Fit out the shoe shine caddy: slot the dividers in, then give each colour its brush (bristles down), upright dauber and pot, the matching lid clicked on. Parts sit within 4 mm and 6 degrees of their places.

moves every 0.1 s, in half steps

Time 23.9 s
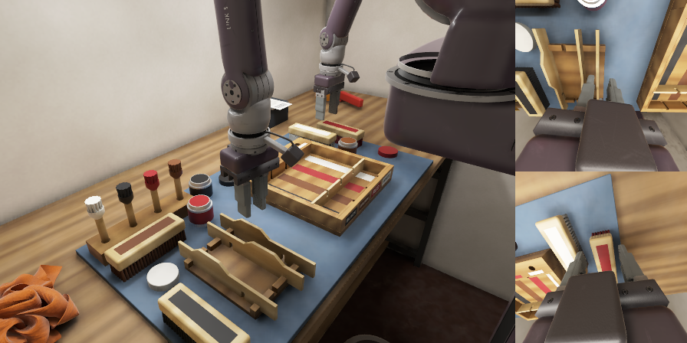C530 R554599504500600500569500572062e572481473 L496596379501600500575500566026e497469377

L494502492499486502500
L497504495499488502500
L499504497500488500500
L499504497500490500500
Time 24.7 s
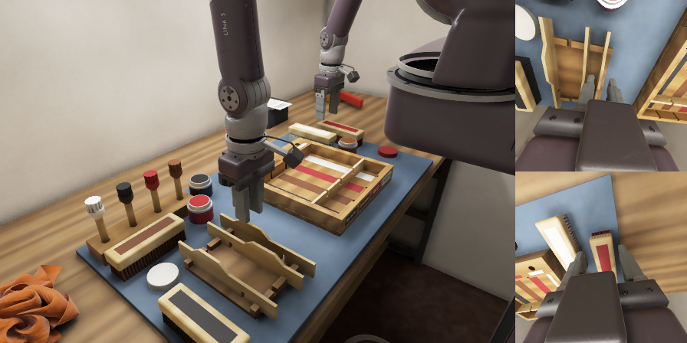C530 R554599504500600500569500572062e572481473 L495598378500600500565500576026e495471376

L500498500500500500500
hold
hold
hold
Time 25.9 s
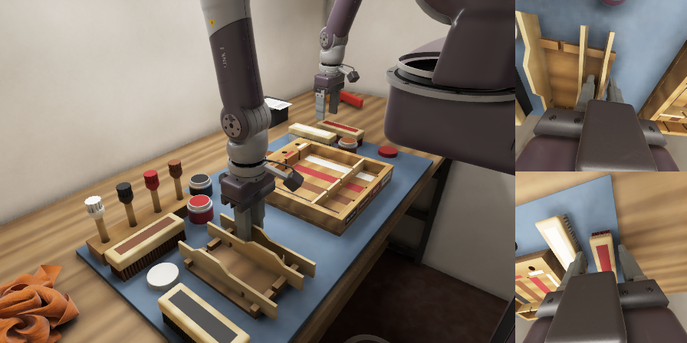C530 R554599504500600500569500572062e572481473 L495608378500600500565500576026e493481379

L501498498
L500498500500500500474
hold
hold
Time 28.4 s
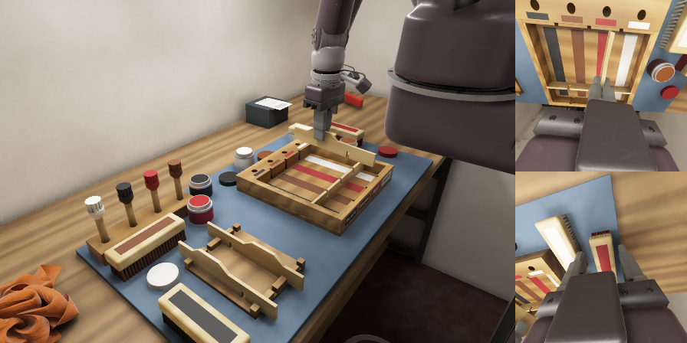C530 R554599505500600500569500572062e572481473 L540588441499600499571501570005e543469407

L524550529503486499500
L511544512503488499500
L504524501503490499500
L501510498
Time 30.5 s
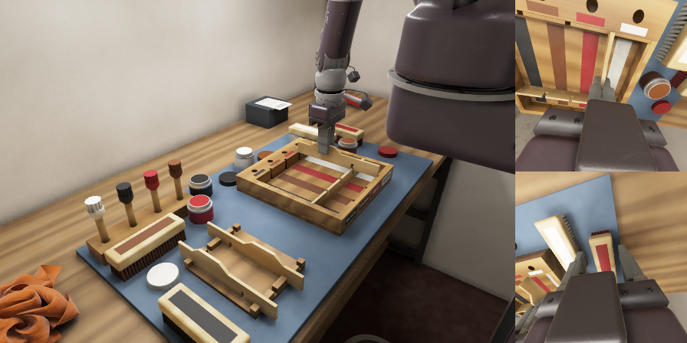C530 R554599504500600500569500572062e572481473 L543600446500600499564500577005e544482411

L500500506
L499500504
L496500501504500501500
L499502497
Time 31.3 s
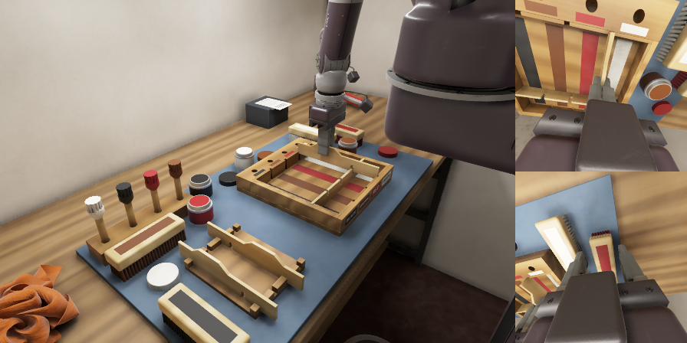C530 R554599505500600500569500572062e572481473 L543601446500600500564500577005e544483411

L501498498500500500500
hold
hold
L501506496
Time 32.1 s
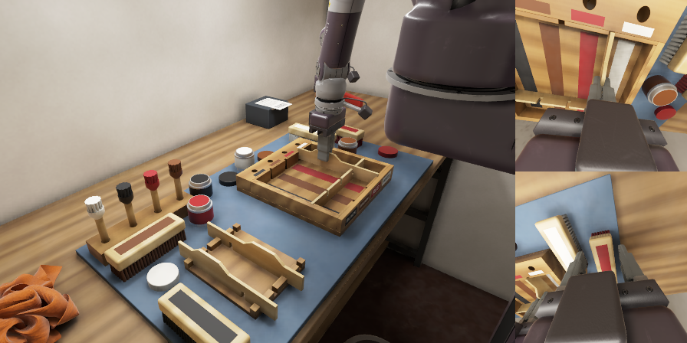C530 R554599505500600500569500572062e572481473 L543606446500600500564500577005e544487412

L499516497
L501508498
L501502496500500500513
hold
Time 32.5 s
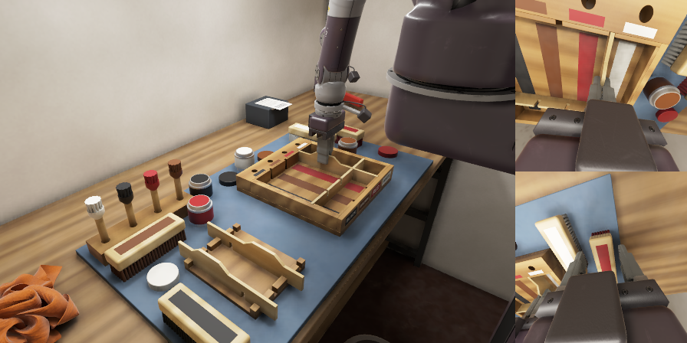C530 R554599504500600500569500572062e572481473 L543607446500600500564500577005e544489412

hold
hold
L501494498
L501482498
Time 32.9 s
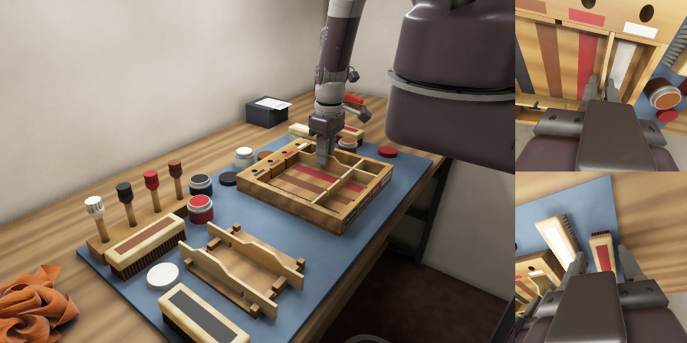C530 R554599505500600500569500572062e572481473 L543607446500600500564500577018e544489412

L499468497
L499456496
L497448491
L482460458500504500500
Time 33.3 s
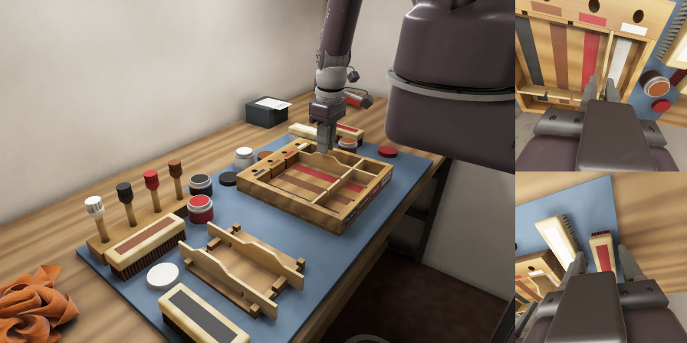C530 R554599505500600500569500572062e572481473 L542599445500600500564500577018e544480411

L464480423500506500508
L453492405500506500500
L452496401
L452498401
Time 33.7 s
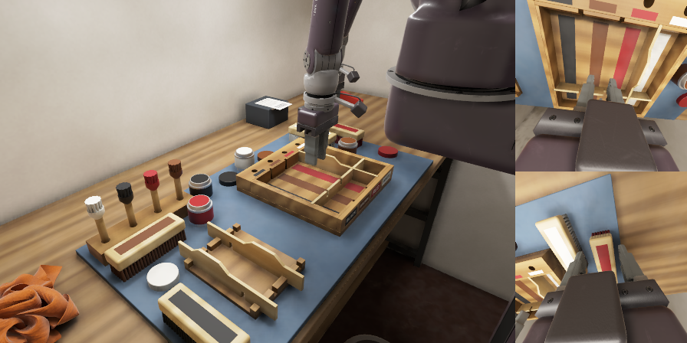C530 R554599504500600500569500572062e572481473 L532596424500600501567499574026e536472406

L452498401
L452496401497488501500
L453496399498478499500
L453498399500482500500
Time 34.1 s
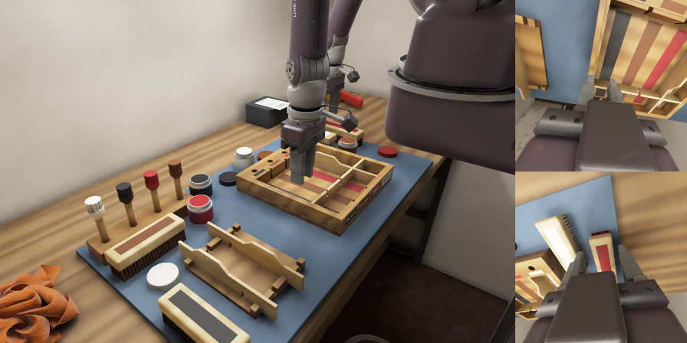C530 R554599505500600500569500572062e572481473 L521595403500600500559500580026e525468399

L450498400500492500500
L450498400497500501500
L452498401497504501500
L452498401499506502500
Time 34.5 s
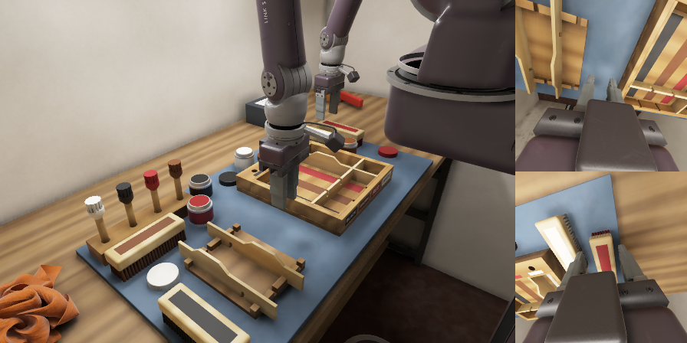C530 R554599504500600500569500572062e572481473 L510595382501600501560499580026e508468386

L452498401499506502500
L455500406497506501500
L460504416497506501500
L474512443
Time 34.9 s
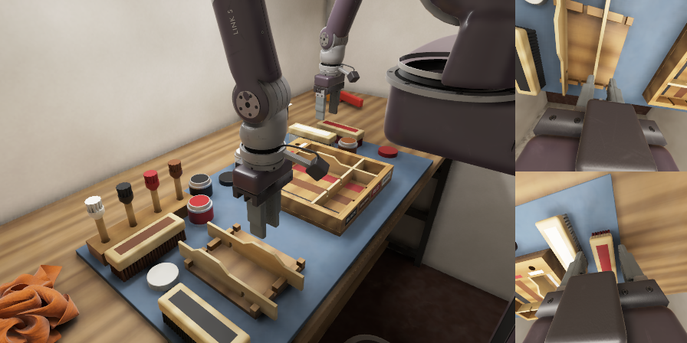C530 R554599504500600500569500572062e572481473 L501595363501600501563499577026e493469368

L489518475497504503500
L498514493
L501504498
L501498498500500500500
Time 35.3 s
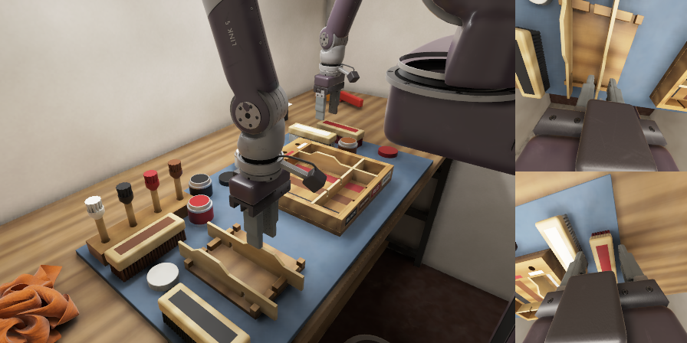C530 R554599505500600500569500572062e572481473 L500598361500600499564500576026e491472365

L501498498
hold
hold
hold
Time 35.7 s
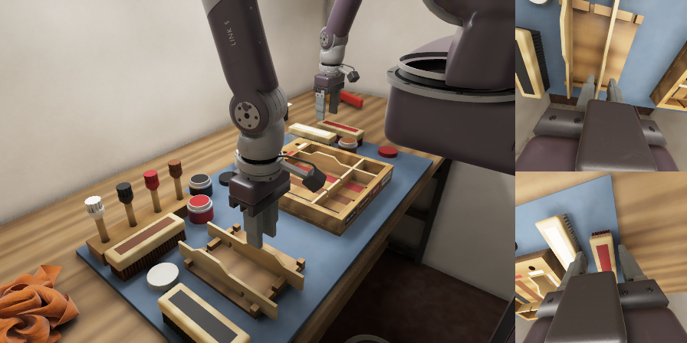C530 R554599504500600500569500572062e572481473 L500598361500600500565500576026e491471365

L500508500
L498518499
Re501502498 L498532499e475538513
L501542498
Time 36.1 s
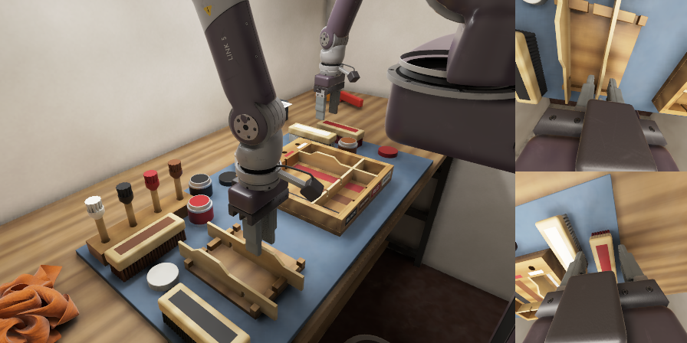C530 R554599504500600500569500572062e572481473 L500603361500600500565500576026e488476367

L503538499
L503524499
L503510497
hold
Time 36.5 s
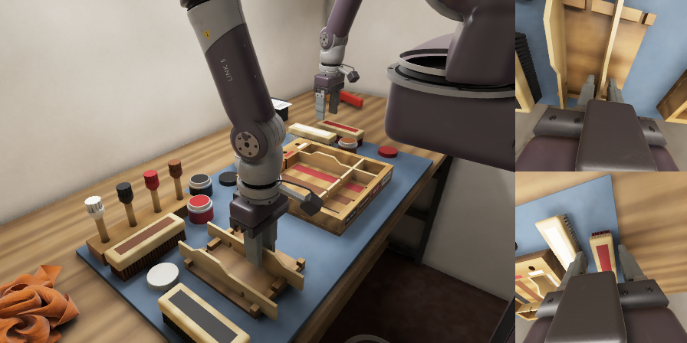C530 R554599504500600500569500572062e572481473 L500608361500600500565500576026e487483367

L501498498
L500498500500500500474
hold
hold
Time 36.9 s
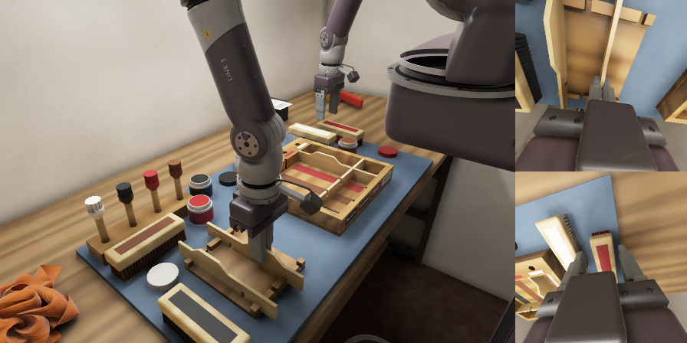C530 R554599504500600500569500572062e572481473 L500608361500600500565500576005e487483368

hold
L501496496
L501484498
L501470498
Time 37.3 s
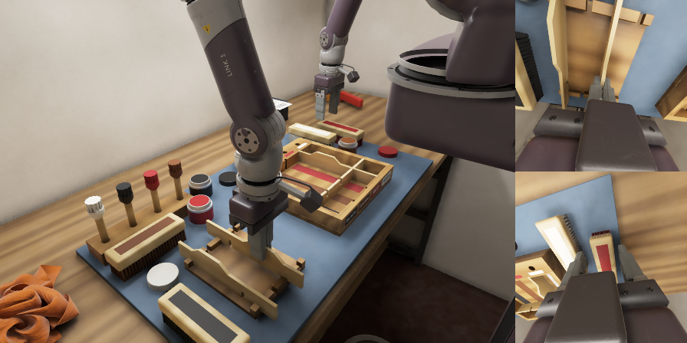C530 R553599504500600500569500572062e572481473 L500606361500600500565500576005e487481367

L502452501
L506440506500502500500
L520448536500512500500
L532464569500524500500
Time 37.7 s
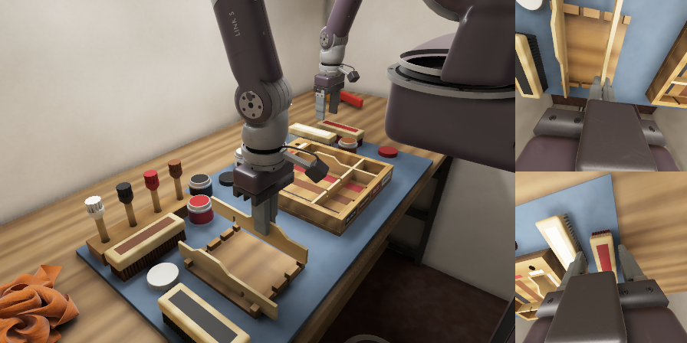C530 R554599504500600500569500572062e572481473 L503595367500600499569501572005e492470370

L541482589500532500500
L545494594503536499500
L545498594503538499500
L543496594503536499500
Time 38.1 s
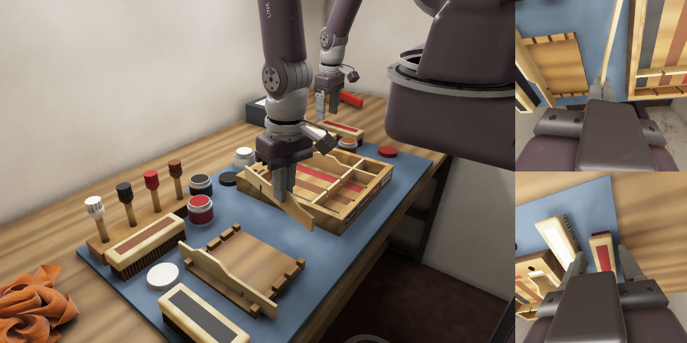C530 R554599505500600500569500572062e572481473 L512593388499600499586501551005e509466388

L544496592503536499500
L543498594503536499500
L543498594501532498500
L543496594501530498500
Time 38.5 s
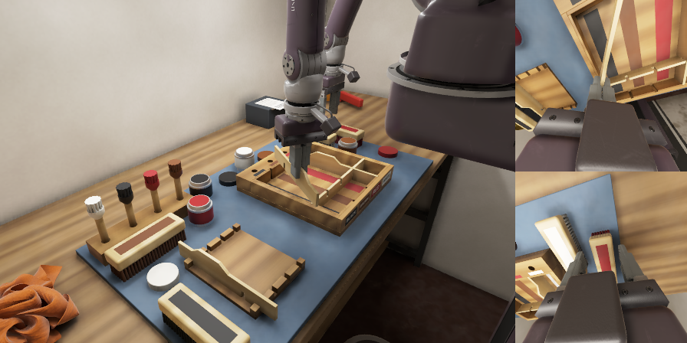C530 R554599505500600500569500572062e572481473 L522593408500600499596500528005e523466399

L543498594500532500500
L543498594502534501500
L540500584503534499500
L534502570503536499500
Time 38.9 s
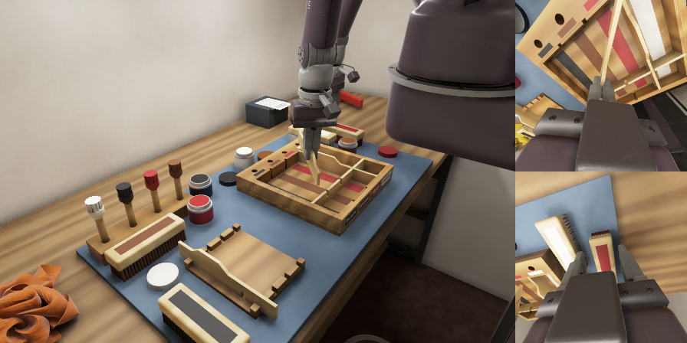C530 R554599505500600500569500572062e572481473 L531593428500600499600500503005e534469405

L521500540503558499500
L506498513503584499500
L500498500502596501500
L499498497500596500500
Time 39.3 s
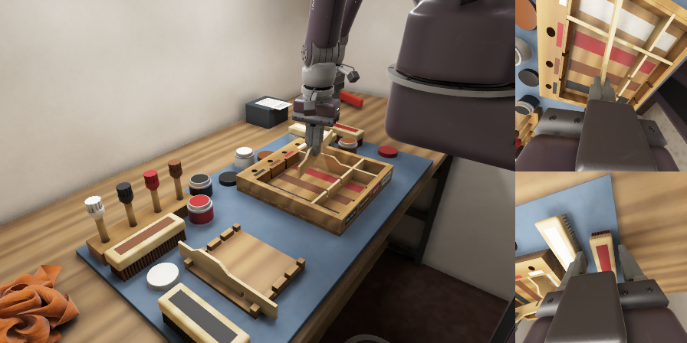C530 R554599505500600500569500572062e572481473 L533593431500600500587500451005e536471406

L501498498500596500500
L501500498500596500500
L501498498502598501500
L501498498502596501500
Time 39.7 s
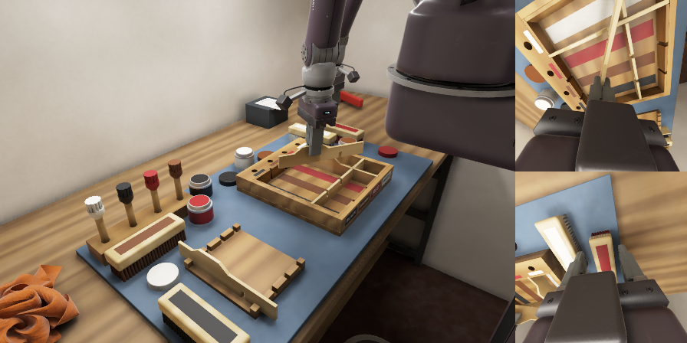C530 R554599505500600500569500572062e572481473 L533593431500600500522500402005e536471406

L501498498500596500500
L501498496500596500500
L501498496500596500500
L501500498500590500500
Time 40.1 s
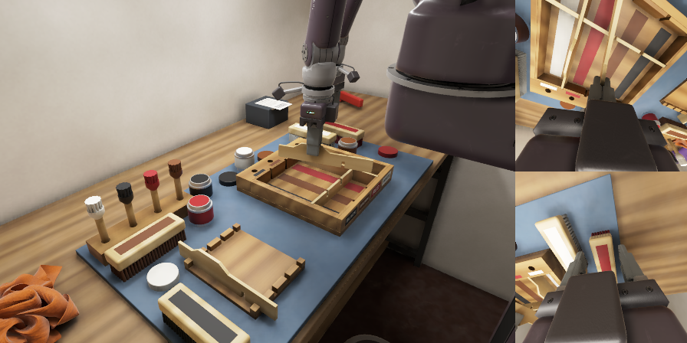C530 R554599505500600500569500572062e572481473 L533593431500600500450500413005e537471406

L503504503502556501500
L504508508502518501500
L503512505
L502514501500500500500
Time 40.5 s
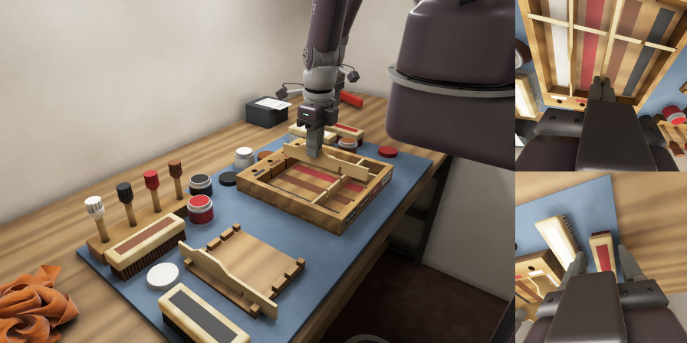C530 R554599505500600500569500572062e572481473 L533596433500600500437500422005e537473407

L501508498
hold
hold
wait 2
L505508497499502497500
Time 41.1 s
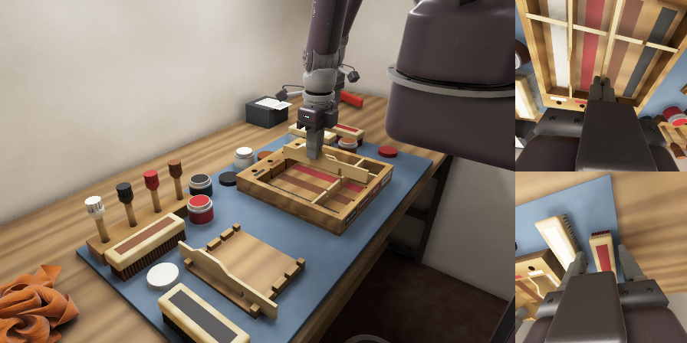C530 R554599505500600500569500572062e572481473 L533597433500600500437500422005e537474408

L511514497499504497500
L509512497499502497500
L503506497
L498504493
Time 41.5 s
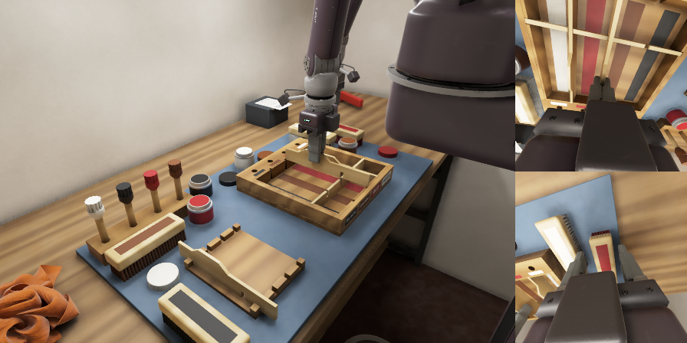C530 R554599504500600500569500572062e572481473 L535599433501600499436500423005e538476408

L496504492
L495502490
L495502490498500499500
L494502494500500500500
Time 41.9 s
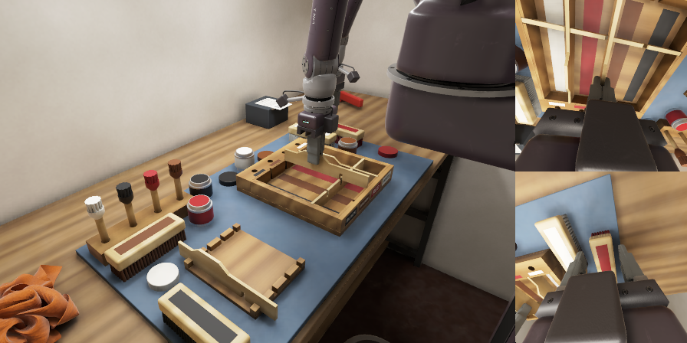C530 R554599505500600500569500572062e572481473 L534600432502600499436501423005e537477408

L492502498501500503500
L494502500
L497502501
L499502504
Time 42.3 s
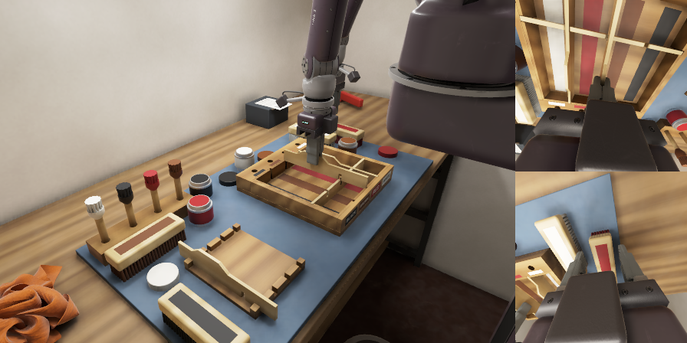C530 R554599504500600500569500572062e572481473 L534600433501600499436500423005e536477408

L500502506501500503500
L499500504
L496500501
L499500497
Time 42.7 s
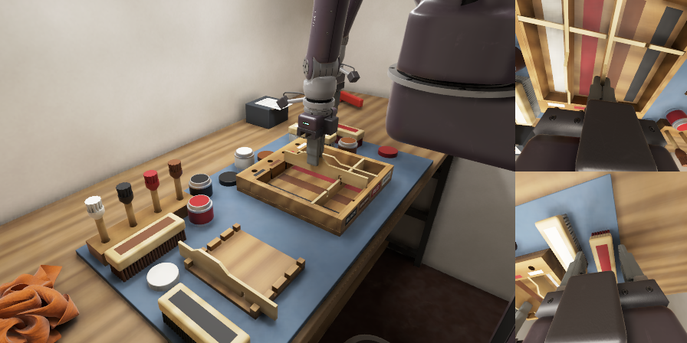C530 R554599504500600500569500572062e572482473 L534601433500600499436500423005e537478409

L501500498
hold
hold
hold
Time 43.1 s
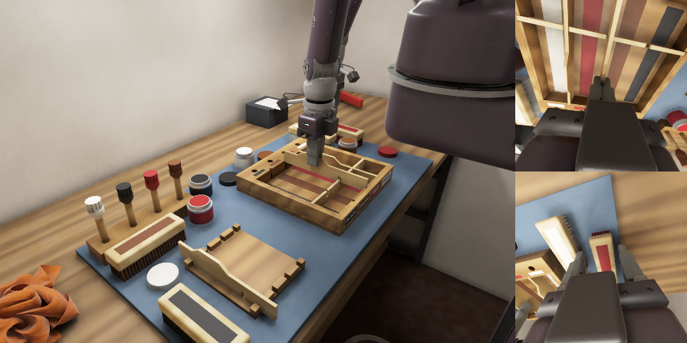C530 R554599505500600500569500572062e572481473 L534601433500600500436500423005e537478409

L501506498
L501514496
L499518496
L499520497
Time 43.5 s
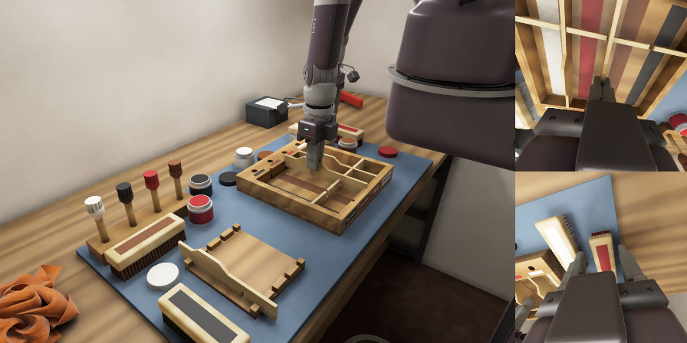C530 R554599505500600500569500572062e572481473 L534605433500600500436500423005e537481409

L501520498
L501516498
hold
L499502496500500500513
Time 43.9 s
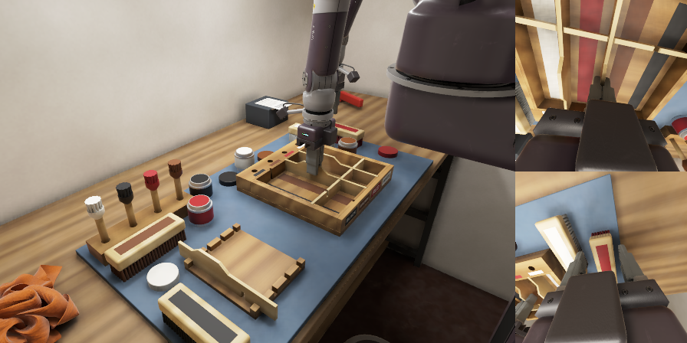C530 R554599505500600500569500572062e572481473 L534607433501600499436500423007e537484410

hold
hold
hold
hold
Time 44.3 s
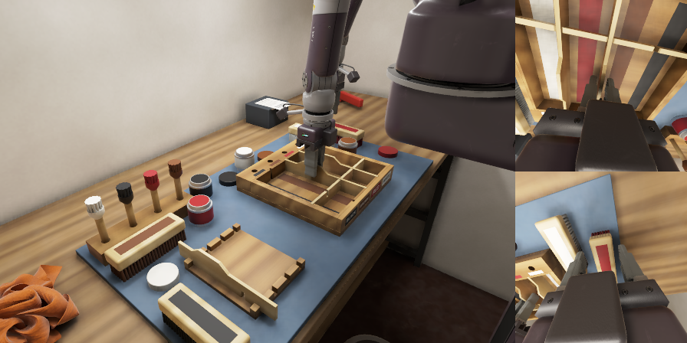C530 R554599505500600500569500572062e572481473 L534608433500600499436500423018e537484410

L501488498
L501478498
L501468496
L501460498
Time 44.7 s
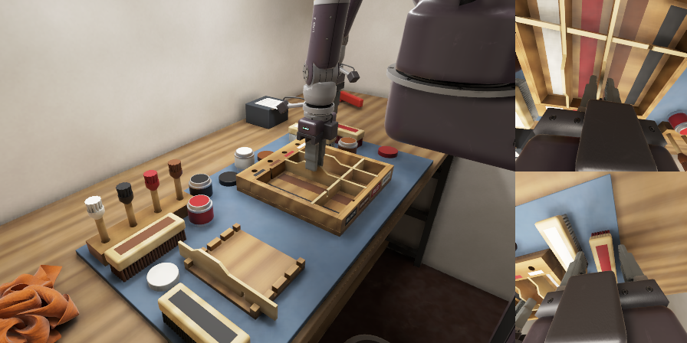C530 R554599505500600500569500572062e572481473 L534604432500600500436500423018e537480409

L501458498
L501460498500492500508
L499476497500454500500
L499492497500416500500
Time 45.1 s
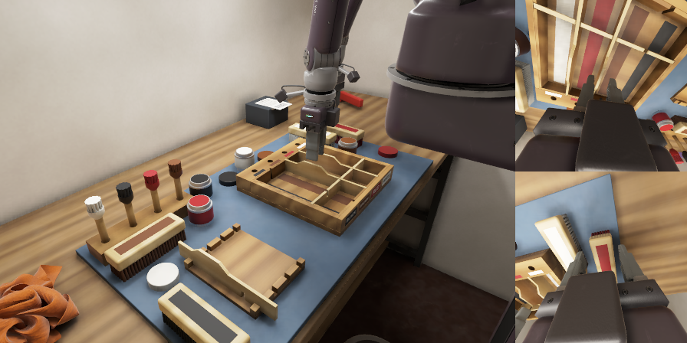C530 R554599504500600500569500572062e572481473 L534596433500600500456500410026e537473407

L501498498500400500500
L501498498500398500500
L501498496500398500500
L501498496500398500500
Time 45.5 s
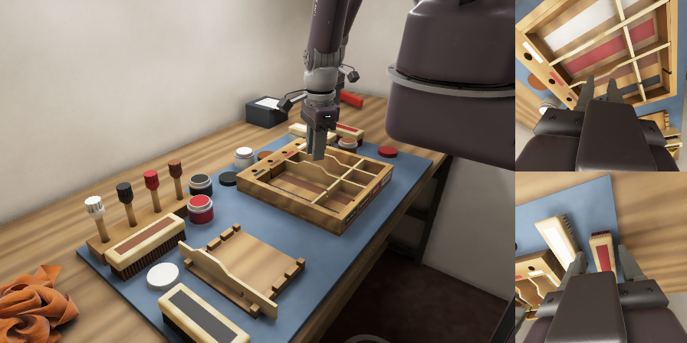C530 R554599505500600500569500572062e572481473 L534596433500600500523500403026e537473407

L501498498500398500500
L499500497500398500500
L499500497500398500500
L499498496500404500500
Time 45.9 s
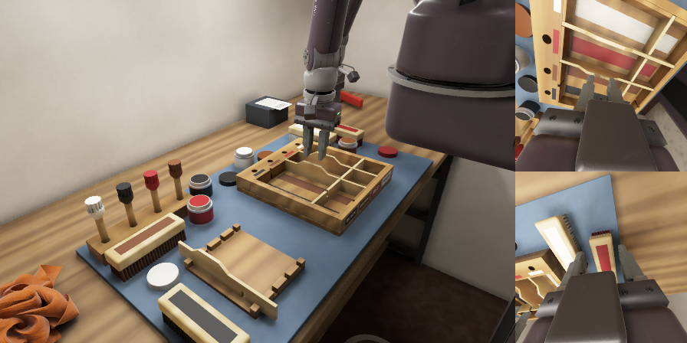C530 R554599505500600500569500572062e572481473 L534596433500600500585500448026e537474407

L492494485500436500500
L482494471500468500500
L464496448500476500500
L447496428500472500500
